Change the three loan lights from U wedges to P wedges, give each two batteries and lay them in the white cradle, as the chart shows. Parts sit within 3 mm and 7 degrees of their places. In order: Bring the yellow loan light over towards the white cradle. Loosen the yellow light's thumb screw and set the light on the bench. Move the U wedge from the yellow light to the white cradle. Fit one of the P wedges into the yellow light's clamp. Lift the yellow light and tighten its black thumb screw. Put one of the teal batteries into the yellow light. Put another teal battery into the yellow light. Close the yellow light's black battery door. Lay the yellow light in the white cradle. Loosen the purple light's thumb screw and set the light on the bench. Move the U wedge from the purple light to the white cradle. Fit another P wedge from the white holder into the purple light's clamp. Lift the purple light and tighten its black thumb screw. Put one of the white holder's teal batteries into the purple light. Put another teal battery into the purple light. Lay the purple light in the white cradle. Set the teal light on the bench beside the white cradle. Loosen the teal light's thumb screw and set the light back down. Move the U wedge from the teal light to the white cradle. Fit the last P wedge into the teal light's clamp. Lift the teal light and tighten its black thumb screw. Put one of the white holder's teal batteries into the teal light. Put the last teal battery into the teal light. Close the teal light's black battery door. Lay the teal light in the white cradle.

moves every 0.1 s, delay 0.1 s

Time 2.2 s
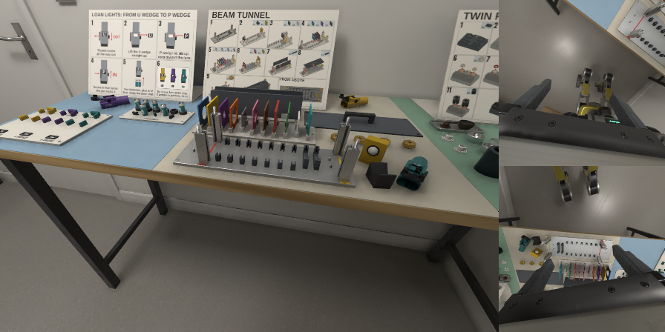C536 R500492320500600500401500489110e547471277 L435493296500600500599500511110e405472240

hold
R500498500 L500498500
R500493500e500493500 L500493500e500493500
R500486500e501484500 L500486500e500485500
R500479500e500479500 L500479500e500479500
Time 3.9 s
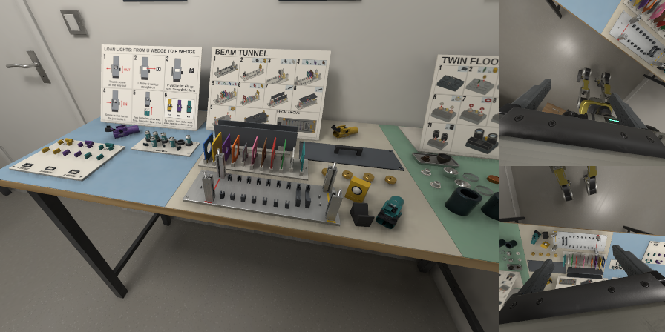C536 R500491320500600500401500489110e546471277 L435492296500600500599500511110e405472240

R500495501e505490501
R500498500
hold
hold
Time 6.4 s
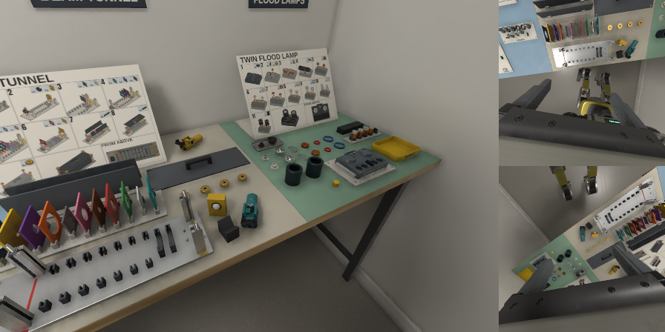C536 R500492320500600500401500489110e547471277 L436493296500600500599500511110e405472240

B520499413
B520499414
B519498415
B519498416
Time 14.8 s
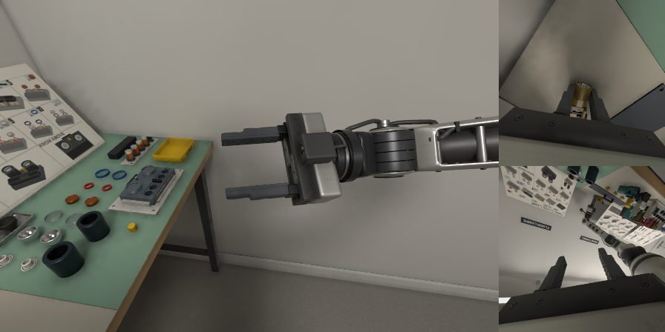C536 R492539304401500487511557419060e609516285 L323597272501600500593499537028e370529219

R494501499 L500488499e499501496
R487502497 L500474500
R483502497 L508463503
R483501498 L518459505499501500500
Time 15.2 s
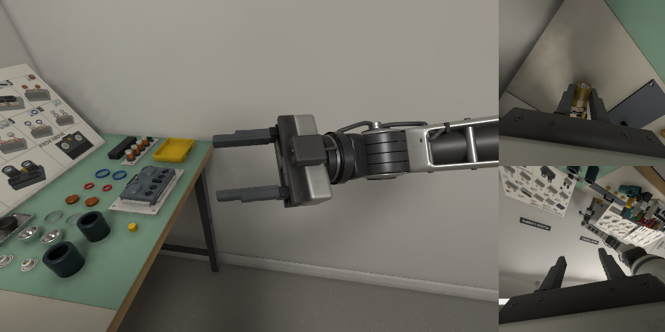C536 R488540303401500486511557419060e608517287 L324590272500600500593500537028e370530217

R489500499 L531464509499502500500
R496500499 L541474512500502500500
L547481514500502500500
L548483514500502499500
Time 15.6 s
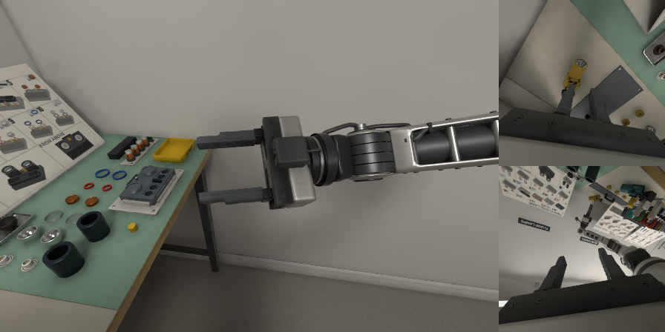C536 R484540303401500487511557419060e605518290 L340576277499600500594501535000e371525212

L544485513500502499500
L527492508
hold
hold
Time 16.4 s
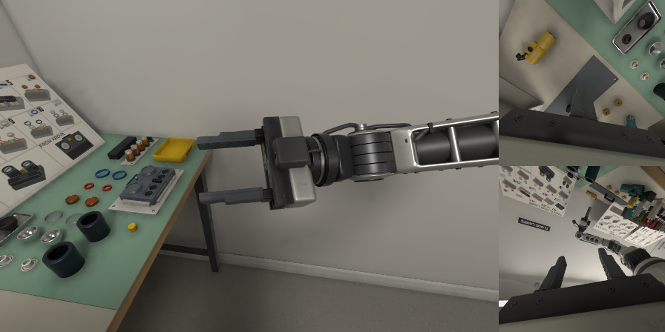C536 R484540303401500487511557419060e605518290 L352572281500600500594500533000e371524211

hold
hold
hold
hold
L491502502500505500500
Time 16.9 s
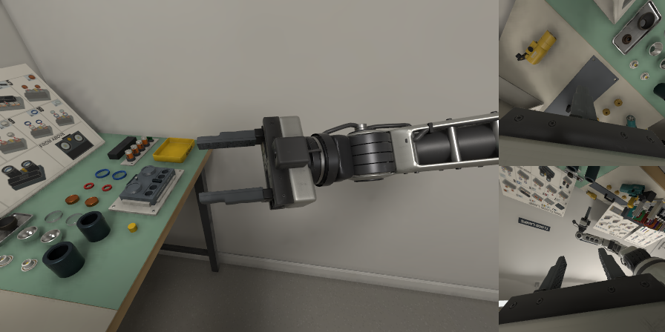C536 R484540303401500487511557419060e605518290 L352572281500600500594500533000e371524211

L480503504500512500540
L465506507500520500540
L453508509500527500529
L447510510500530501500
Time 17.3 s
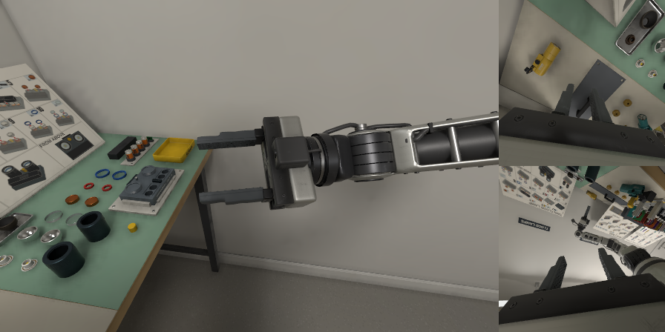C536 R484540303401500487511557419060e605518290 L344573282500600500599500517040e370527216

L449512510500530501500
L465517507500521500500
L483521504500511501500
L493514501500504502500
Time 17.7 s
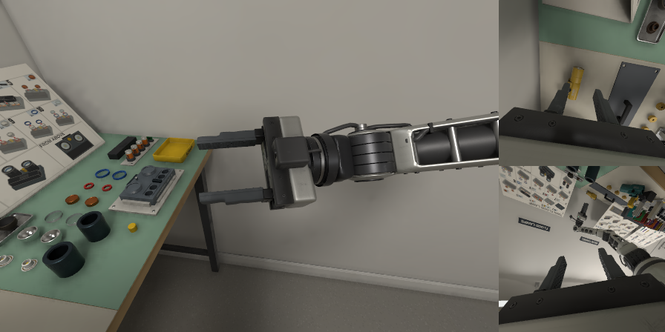C536 R484540303401500487511557419060e605518290 L324580286501600500597499476044e370539233

L497505500
hold
hold
hold
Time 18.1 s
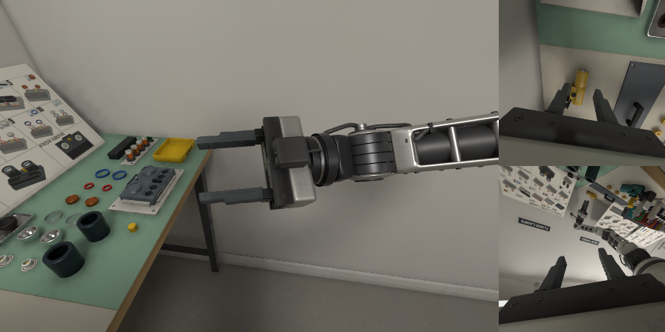C536 R484540303401500487511557419060e605518290 L323582286500600500597500474044e370540233

hold
hold
L499509500
L499519500
L499527501
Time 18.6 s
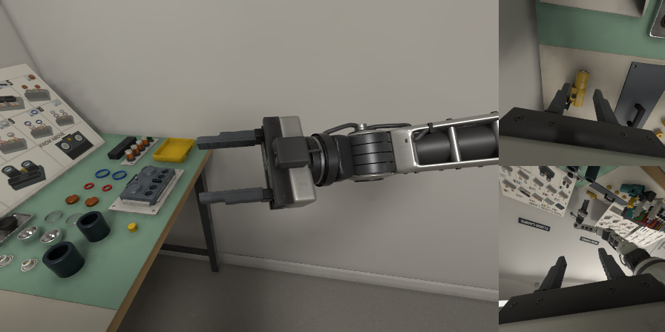C536 R484540303401500487511557419060e605518290 L323585286500600500597500474044e370540233

L499528501500499500500
L500524500
L500517500
L500509500
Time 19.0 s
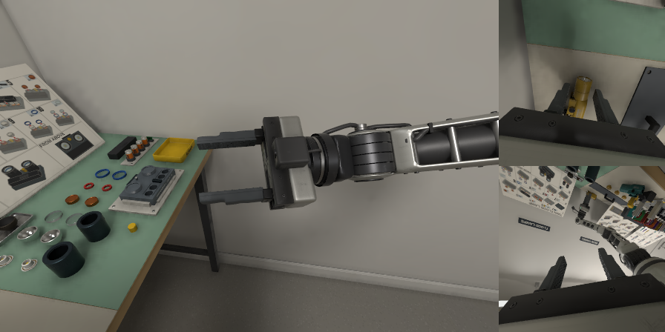C536 R484540303401500487511557419060e605518290 L323596287500600500597500475044e370543232

hold
hold
hold
L500500500500500500460
L500500500500500500460
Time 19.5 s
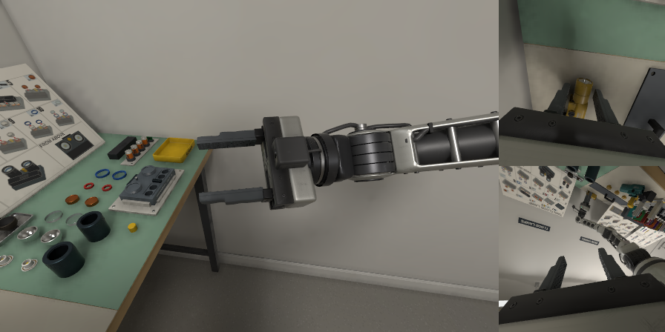C536 R484540303401500487511557419060e605518290 L323597287500600500597500475044e370543232

L500500500500500500460
L500500500500500500490
L500500500500500500490
L500500500500500500490
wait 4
R502504502508502500500 L500485500
R504508505516505500482 L501470500
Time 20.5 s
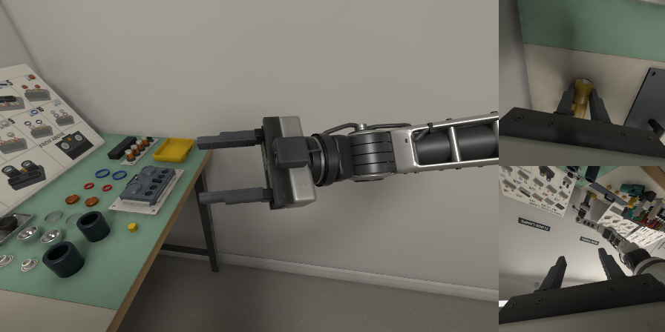C536 R484540303401500487511558419060e605519290 L323596287500600500597500475027e370542232

R508512507525509500500 L507458501500502500500
R510514509532511501500 L517456503500505500500
R510515510534511501500 L530465505500508500500
R509515509532510500500 L543476507500511500500
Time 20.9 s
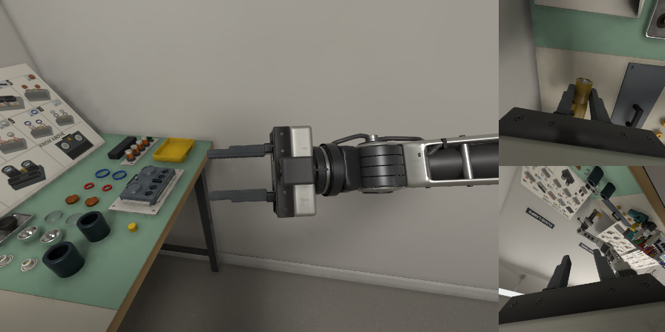C536 R487545306400502501501585447042e611531286 L327579288500600501596501471027e370538229

R508512507526508500500 L550485507499514499500
R506507505518506500500 L552487507499514499500
R503504503509503500500 L552488508500514499500
R501501501 L551488508500514499500
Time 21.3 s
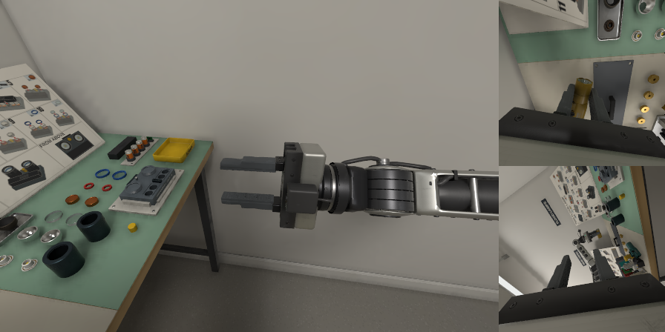C536 R490550309401500512498598479042e614541282 L348572291499600500588501453027e369533223

L551488508500514499500
L552488509500514499500
L552489509500514499500
L552489509500514499500e500511521
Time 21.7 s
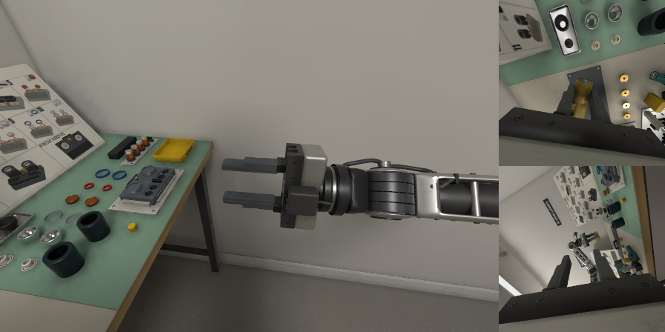C536 R490550309401500512498598479042e614541282 L370567294499600500577500436027e369536226

L552489509500514499500e502512526
L553489509500514499500e502507527
L553491509500514499500e503498528
R500500500 L552490509500514500500e504493529
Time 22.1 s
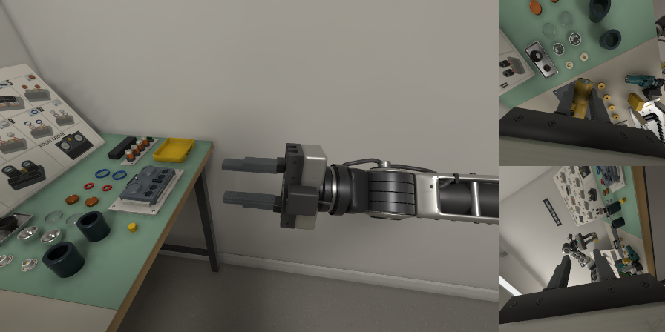C536 R490550309401500512498598479042e614541282 L392562297500600500562500421027e371538237

L552490508500514500500e506492532
L552491508500514499500e509492535
L552492509500515499500e512492538
Re500500500 L552492509500515499500e515487538
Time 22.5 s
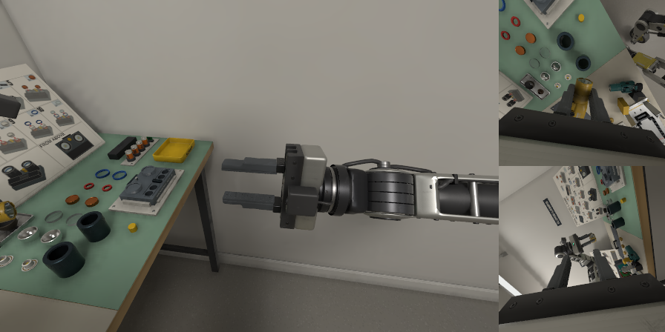C536 R490550309401500512498598479042e614541282 L414559301500600500544500410027e375535252

L552492508500514500500e517479535
L552492508500514500500e520474534
L552493508500514499500e523472532
L552494508500514499500e526470530
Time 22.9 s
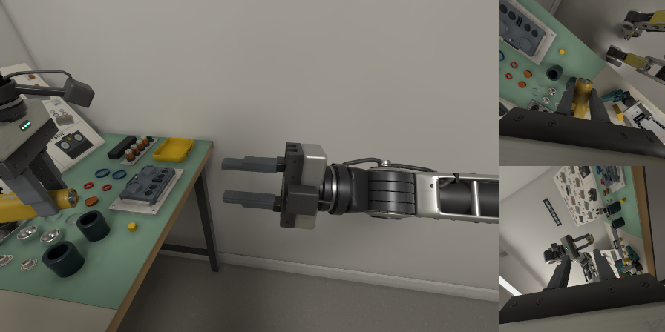C536 R490550309401500512498598479042e614541282 L437555304499600500524500403027e383524267

L552494508500514499500e530468528
L552493509500514499500e534474529
L552493509500514499500e537484530
L550494508500514500500
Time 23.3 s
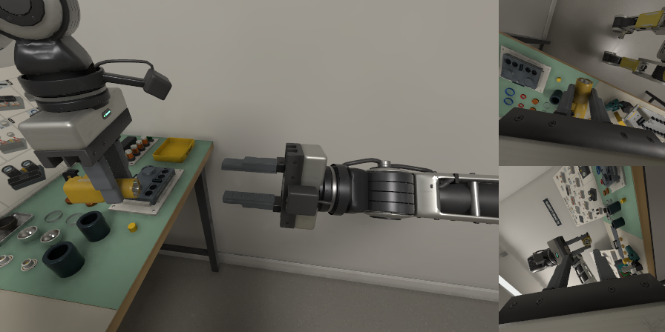C536 R490550309401500512498598479042e614541282 L459553308500600499503499400027e397514280

L541496507501511500500
L530497505501508499500
L516498502500504499500
hold
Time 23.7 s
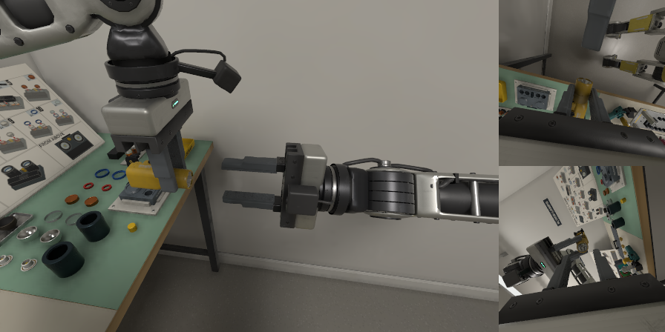C536 R490550309401500512498598479042e614541282 L474551310500600500489500401027e407512287

hold
hold
hold
hold
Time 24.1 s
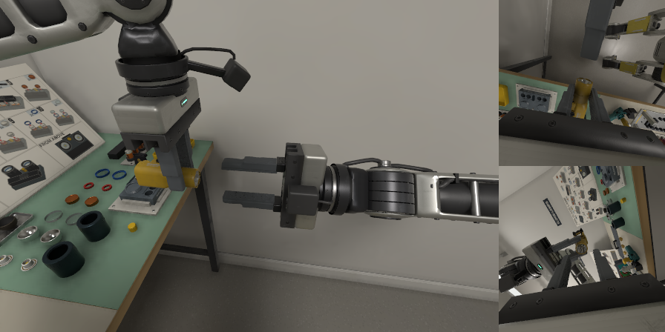C536 R490550309401500512498598479042e614541282 L475551310500600500488500401027e409512287

B497500500
B491500499
B483500498
B476500497
B469500497
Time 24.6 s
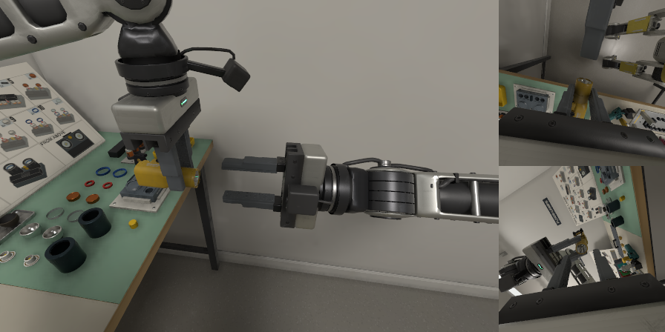C536 R490550309401500512498598479042e614541282 L475551310500600499488499401027e409512287

B463500496
B457500496
B452500495
B447501494
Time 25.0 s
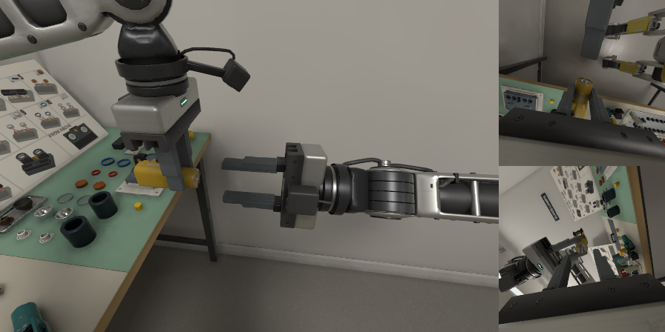C536 R490550309401500512498598479042e614541282 L475551310500600499488500401027e409512287

B442501494
B438500494
B435500493
B432500492
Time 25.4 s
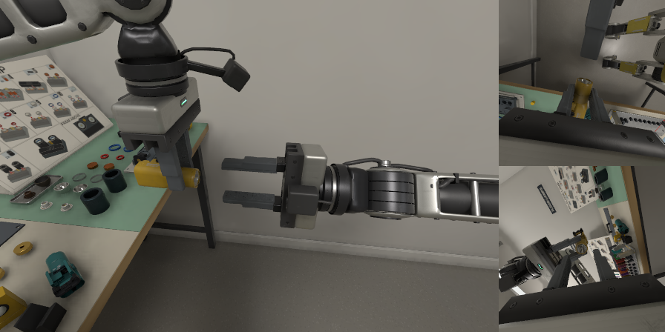C536 R490550309401500512498598479042e614541278 L475551310500600500488500401027e409512284

B429501492
B427501493
B426501492
B426500492
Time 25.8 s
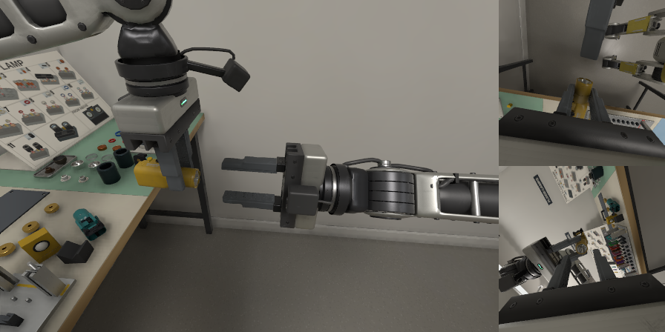C536 R490550309401500512498598479042e614541282 L475551310500600500488500401027e409512287

B426500492
B427500493
B429501493
B432501493
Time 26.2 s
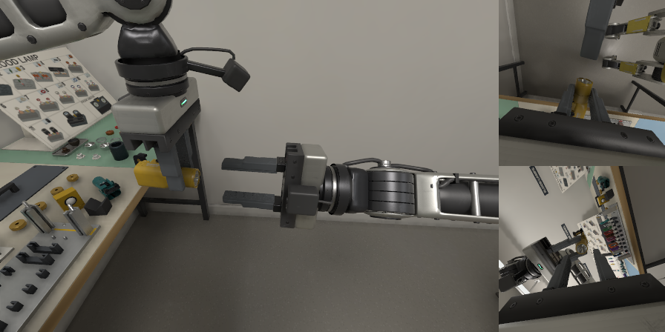C536 R490550309401500512498598479042e614541278 L475551310500600500488500401027e409512284

B434501492
B437500493
B442500494
B447500495
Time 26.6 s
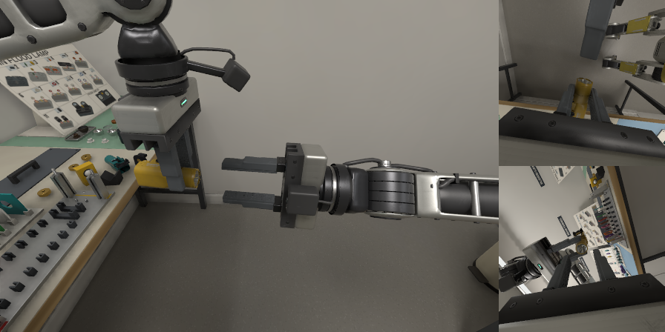C536 R490550309401500512498598479042e614541279 L475551310500600500488500401027e409512285

B451500495
L500500501 B457500495
B463500496
B469500497
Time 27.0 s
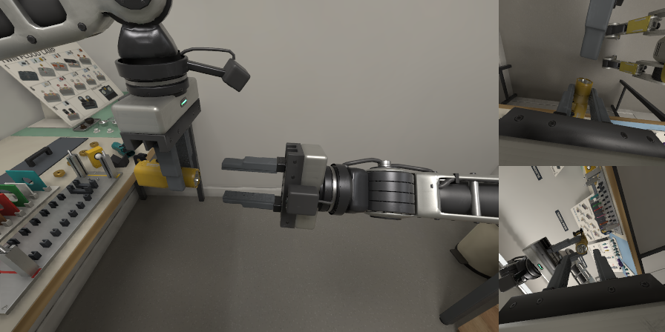C536 R490550309401500512498598479042e614541280 L475551311500600500488500401027e409512286

B475500497
B482500498
B490500499
hold
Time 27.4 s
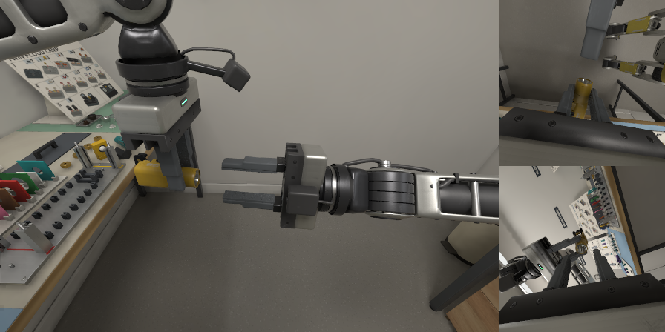C536 R490550309401500512498598479042e614541282 L475551311500600500488500401027e409512287

B500500504
B501500511
B502500518
B503501525
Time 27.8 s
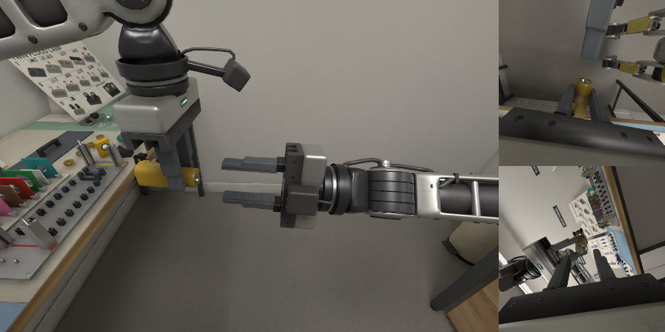C536 R490550309401500512498598479042e613541283 L475551311500600500488500401027e408512287

B505501533
R499500500 B506500540
L499500500 B506500546
B506500552
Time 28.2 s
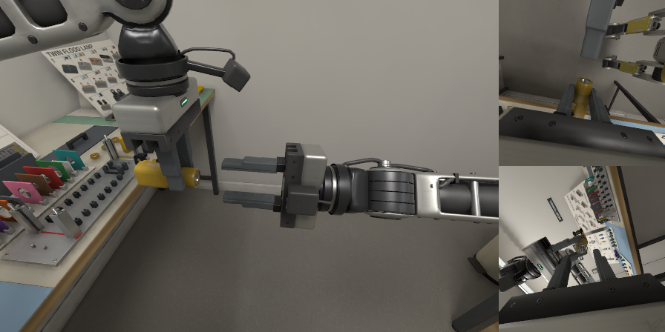C536 R490550309401500512498598479042e614541282 L475551311500600500488500401027e409512287

L499499499 B508500558
R499500500 B509500563
B510501568
B510501572
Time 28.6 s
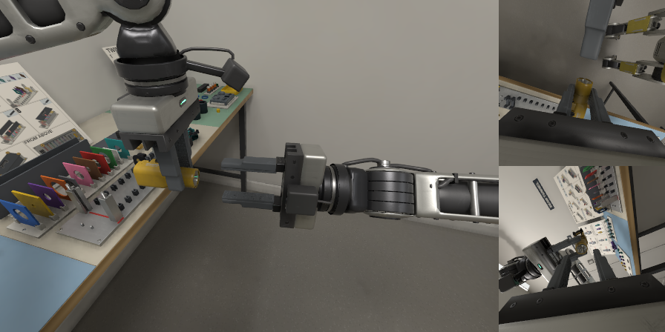C536 R490550309401500512498598479042e612541286 L475551310500600500488500401027e406512285

B510501576
B510501579
B511501582
L499500500 B512501584
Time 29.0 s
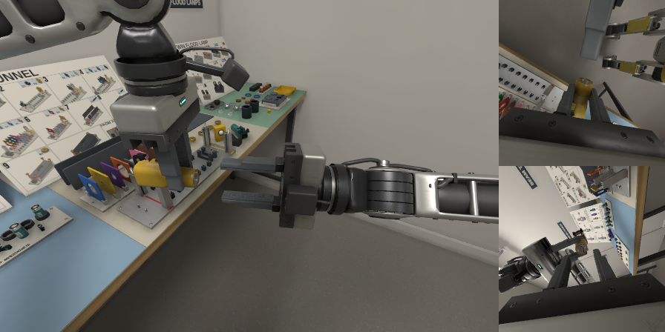C536 R490550309401500512498598479042e613541282 L475551310500600500488500401027e408512287

B512501585
B512501585
B512501586
B511501585
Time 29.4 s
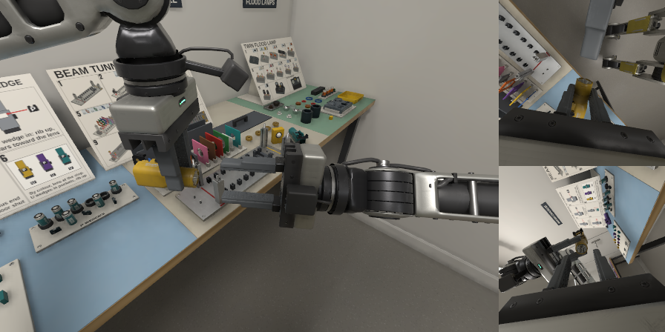C536 R490550309401500512498598479042e611541287 L475551310500600500488500401027e406512285

B511501584
B511501581
B511500579
B510500576
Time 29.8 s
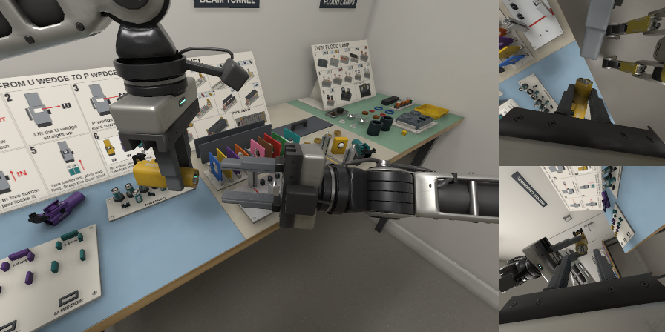C536 R490550309401500512498598479042e613541282 L475551310500600500488500401027e408512287

B510501572
B510501568
L500500500 B509501563
B508500557
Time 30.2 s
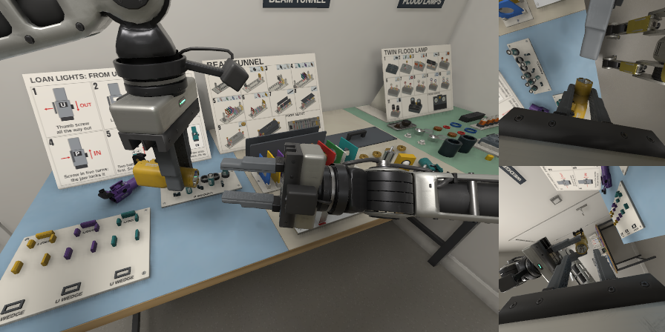C536 R490550309401500512498598479042e612541285 L475551310500600500488500401027e407512285

B507500551
B506500546
B505500540
B504500532
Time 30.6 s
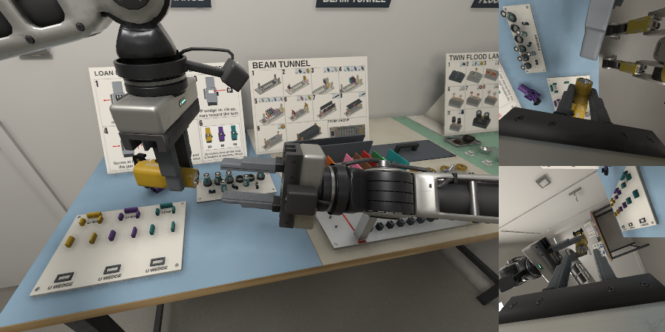C536 R490550309401500512498598479042e613541284 L475551310500600500488500401027e407512286

R501500500 L501499500 B503500525
B503500518
R501500500 L501500500 B502500511
hold
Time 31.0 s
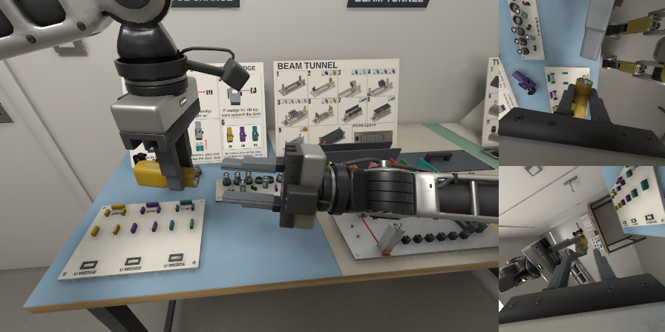C536 R490550309401500512498598479042e614541282 L475551310500600500488500401027e409512287

hold
hold
hold
R498500500490500501500
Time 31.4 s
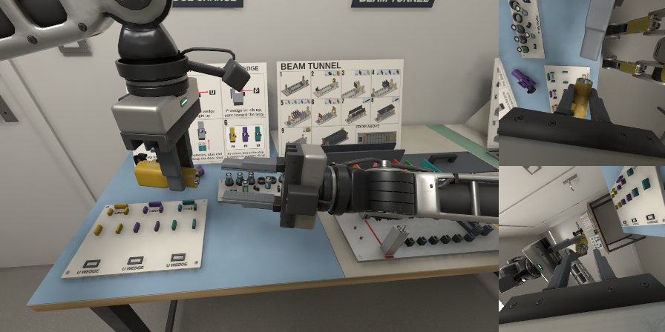C536 R490550309401500512498598479042e614541282 L475551310500600500488500401027e409512287

R496500500478500503500
R494500501466500505500
R493500501458500506500
R493500500455499506500
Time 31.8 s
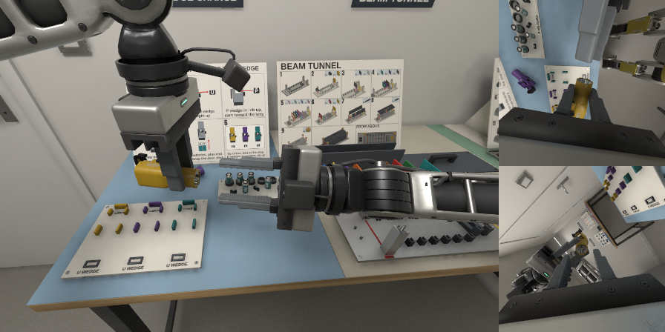C536 R488550309401499512493583445042e612542284 L475551310500600500488500401027e409512287

R493500500454499506500
R493500501454499506500
R492500501457500505500
R490500501466500504500
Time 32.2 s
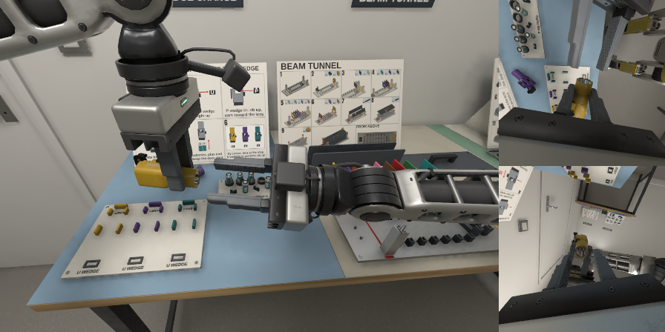C536 R486550309401498511489537408042e610541286 L475551310500600500488500401027e409512287

R488500501477500503500
R486500502489500502500
R485499502
R490499501500500500500
